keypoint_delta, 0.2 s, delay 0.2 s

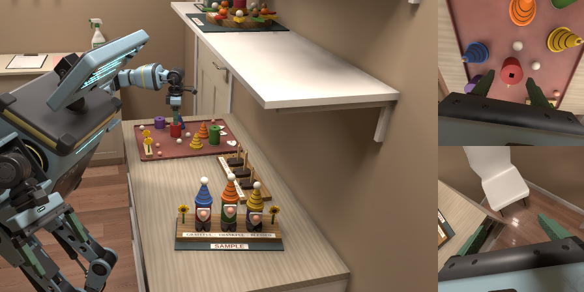R -312 653 689, 50 82 -28, -48 0 -88, 110. L -163 822 1768, -1 100 -1, 7 0 -100, 67. Base. Camera 920, 2 48 88, 100 -5 0

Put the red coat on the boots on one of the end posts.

R500500500 L500532499500500500499500500 B500500500
